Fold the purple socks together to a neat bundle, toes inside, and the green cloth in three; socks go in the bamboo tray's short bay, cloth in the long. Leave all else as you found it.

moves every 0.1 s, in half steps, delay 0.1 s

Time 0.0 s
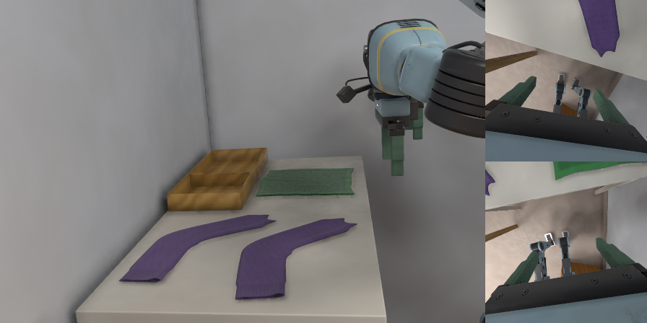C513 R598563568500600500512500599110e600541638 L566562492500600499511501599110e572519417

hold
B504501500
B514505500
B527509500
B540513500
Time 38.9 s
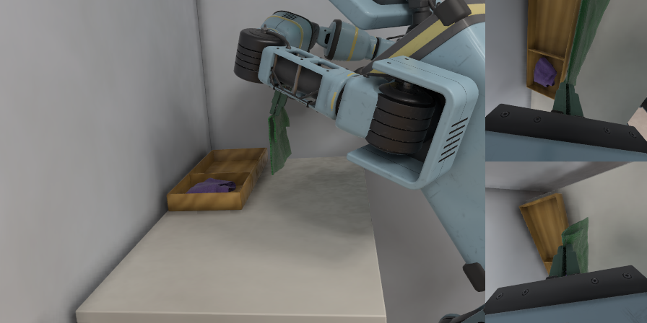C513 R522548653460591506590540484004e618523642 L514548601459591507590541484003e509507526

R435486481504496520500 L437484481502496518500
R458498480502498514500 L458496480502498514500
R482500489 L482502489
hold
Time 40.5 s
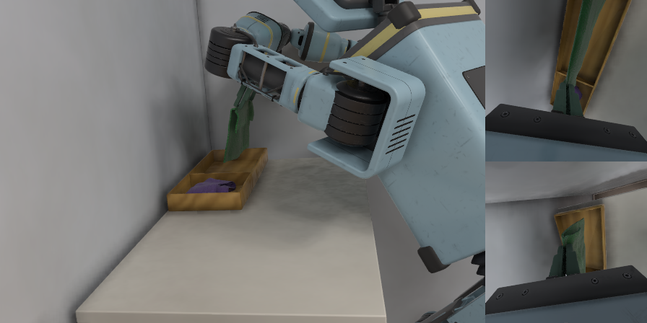C513 R501545673449586508584552485004e601523660 L492545621449586509584551485003e494505544

hold
hold
hold
hold
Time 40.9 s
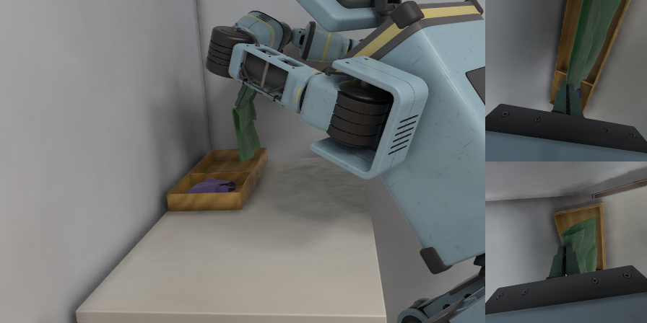C513 R502545672449586508584552485004e602523659 L492545620449586509584552485003e494505543

hold
hold
hold
R500500500
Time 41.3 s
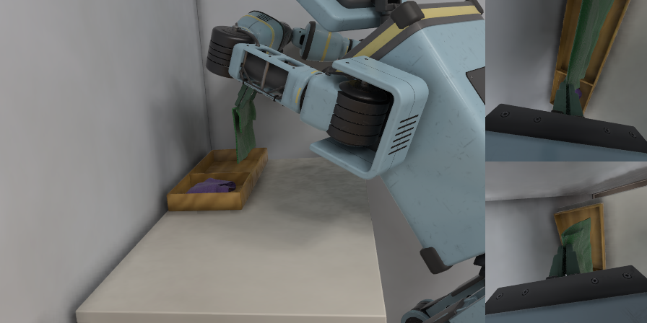C513 R502545672449586508584552485004e602523659 L492545620449586509584552485003e494505544

hold
hold
hold
hold
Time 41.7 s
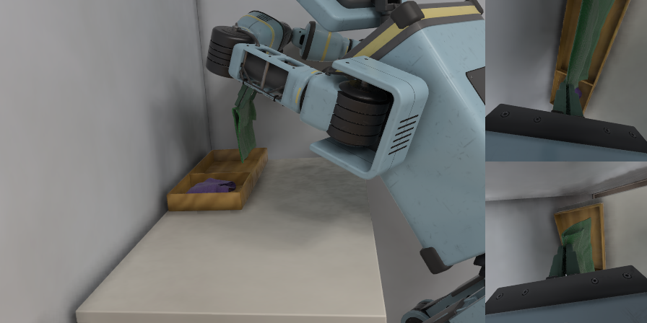C513 R502545672449586508584552485004e602523659 L492545620449586509584552485003e494505544

hold
hold
hold
hold
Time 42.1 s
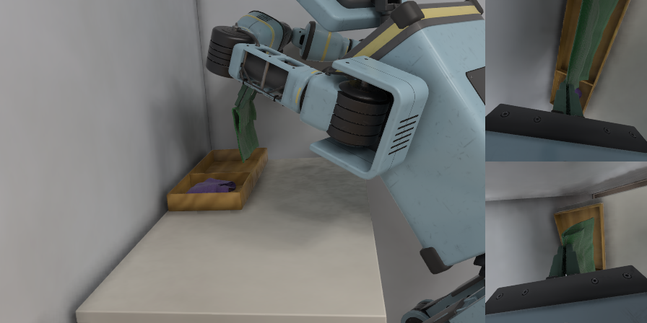C513 R502545672449586508584552485004e602523659 L492545620449586509584552485003e494505544

hold
hold
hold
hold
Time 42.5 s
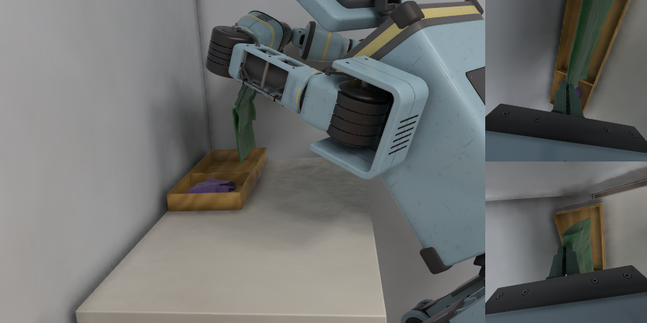C513 R502545672449586508584552485004e602523659 L492545620449586509584552485003e494505544

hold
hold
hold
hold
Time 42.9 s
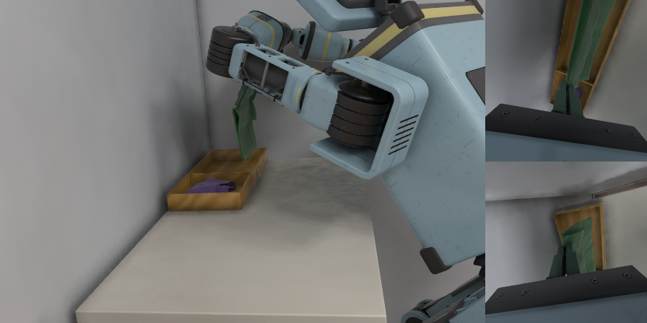C513 R502545672449586508584552485004e602523659 L492545620449586509584552485003e494505544

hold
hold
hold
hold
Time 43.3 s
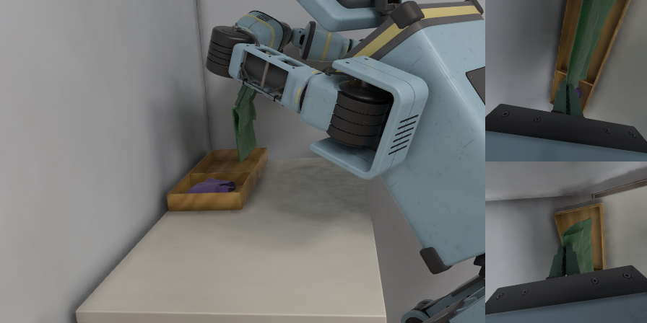C513 R502545672449586508584552485004e602523659 L492545620449586509584552485003e494505544

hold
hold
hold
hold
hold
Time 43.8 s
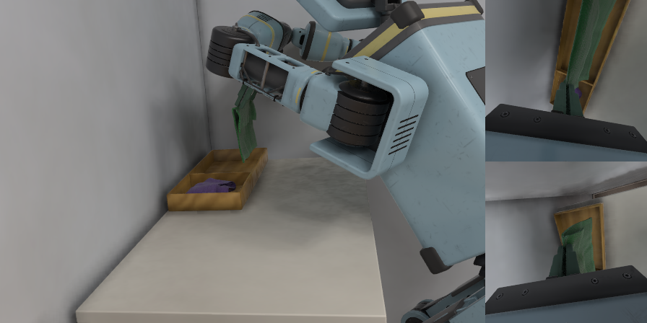C513 R502545672449586508584552485004e602523659 L492545620449586509584552485003e494505544

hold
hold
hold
R492524503 L494526502
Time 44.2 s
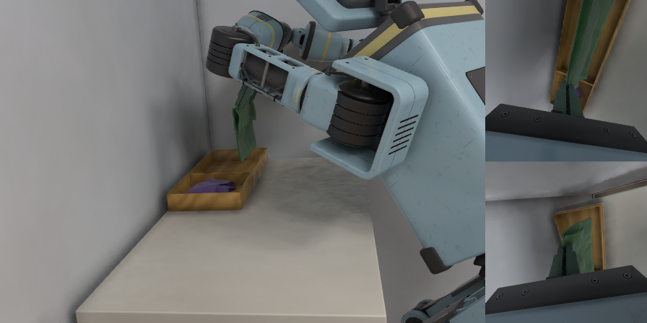C513 R502545672449586508584552485004e602523659 L492545620449586509584552485003e494505544

R482550504 L484552503501498502500
R465572507 L464570506
R448576509501500502500 L448576509
R440574509 L440572509
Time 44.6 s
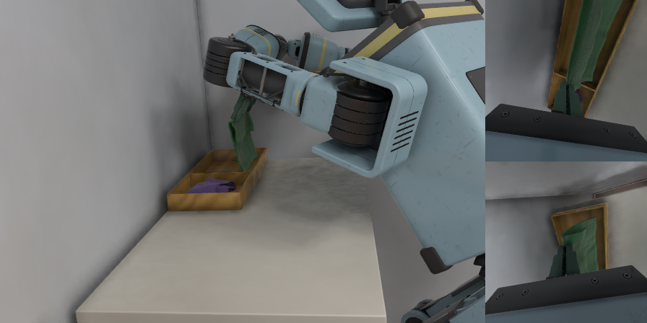C513 R496556673449586508584552485004e599528658 L487556621448585509584552486003e492510544

R436566511 L436566511e485532494
R434562511 L434562511
R434558511 L434560511
R442552511 L442554511
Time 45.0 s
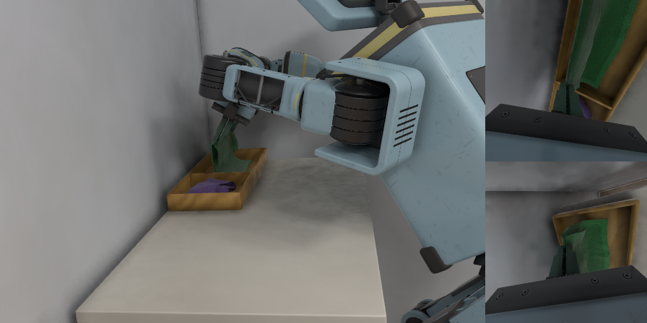C513 R482571675449585508584552485004e585534651 L473571623449585509584552486003e488519543

R454540509 L454542509
R484534503 L484534503
R518530496 L518530496
R541530497 L540528495
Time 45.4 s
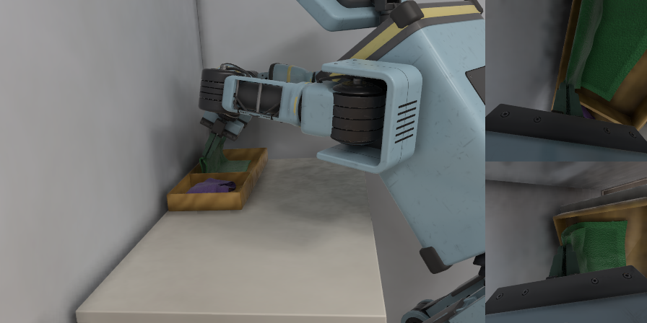C513 R475580676449585509584552485004e573537640 L466580624449585509584552486003e487525544

R553534493e574520560 L553532493
R556538490 L556538490e504508505
R556538490 L555536488
R554534491 L551532489
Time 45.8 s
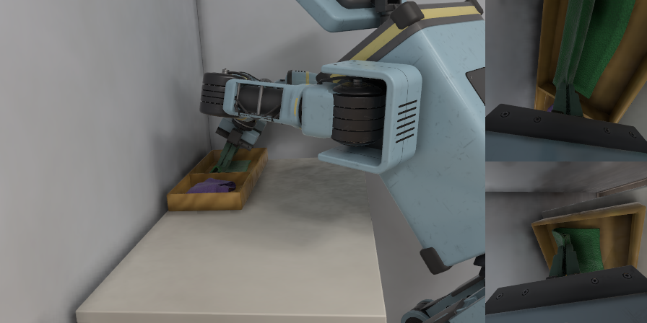C513 R486588674448585509584552485004e588542652 L477588622448585509584553485003e487528544

R549532490 L547532491
R538526494 L538526494
R518514496 L520514498
R504502499
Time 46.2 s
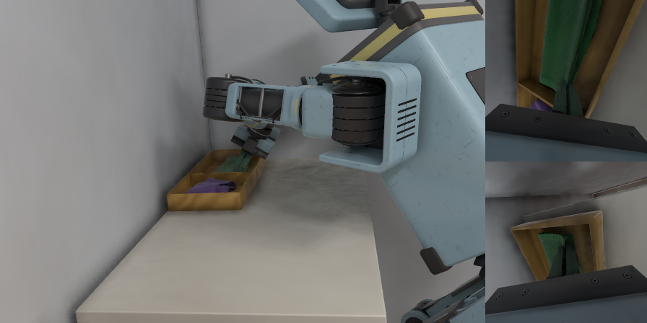C513 R495594673448585509584552485004e599546658 L486594621448585509584553485003e489531546

hold
hold
R500500500500500500520 L500500500500500500521
hold
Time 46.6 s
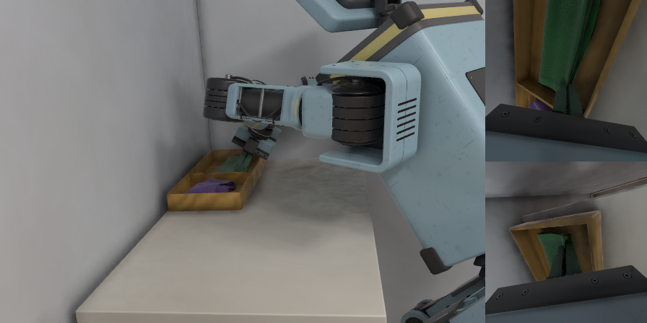C513 R496594673449585509584552485004e600547658 L486594621448585509584552485003e489531546

hold
hold
R500490500500500500504 L502488499500500500504
R499462498 L508462497
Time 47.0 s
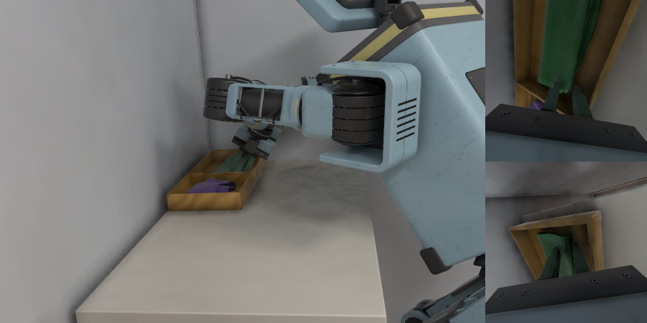C513 R496594673449585509584552485028e600547658 L486594621448585509584552485028e489531546

R499430496500500500504 L513436496500500500503
R497408492e499452503 L522416491e504450492
R497406484500500500508e496468499 L532408481500500500509e501442489
R496414476e493456498 L543410465e499444484
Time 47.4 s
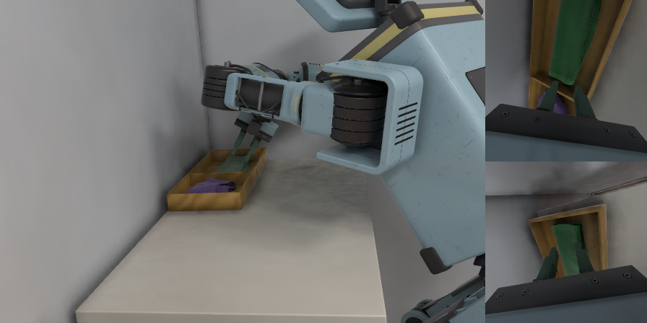C513 R495578671448585509584552485038e600540659 L490579619448585509584553486037e489524545

R496430474 L547424457e496456482
R495438478 L540438462e499462485
R496462482 L531458473
R497482492 L515478487
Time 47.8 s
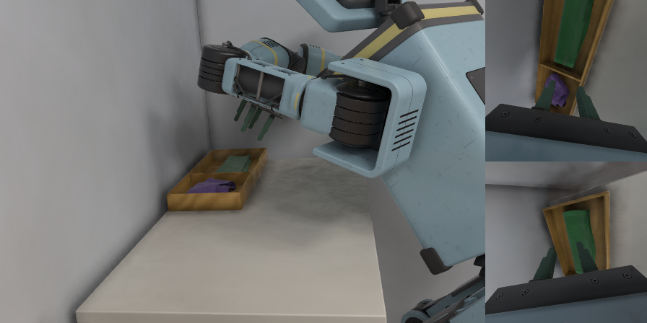C513 R494563666448585509584552486040e598532658 L500563611448585509584553486040e488514542

hold
hold
hold
hold
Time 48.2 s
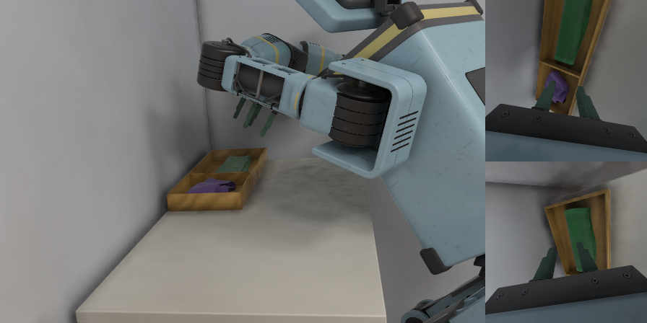C513 R494562665448585509584552485040e598531658 L501562610448585509584552486040e488512541

hold
hold
hold
hold
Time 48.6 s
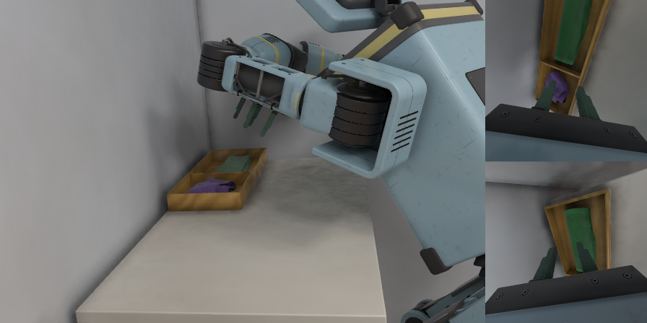C513 R494562665448585509584552485040e598531658 L501562610448585509584552486040e488512541

hold
hold
hold
hold
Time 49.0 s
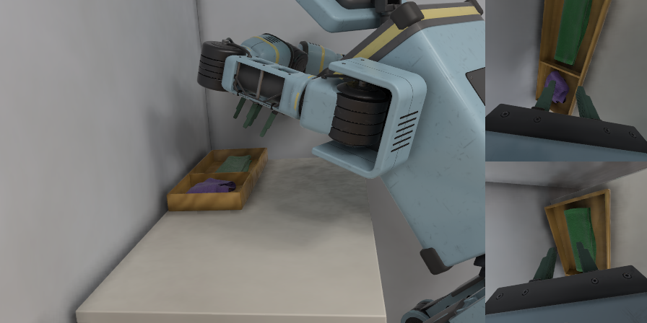C513 R494562665448585509584552485040e598531658 L501562610448585509584552486040e488512541

done
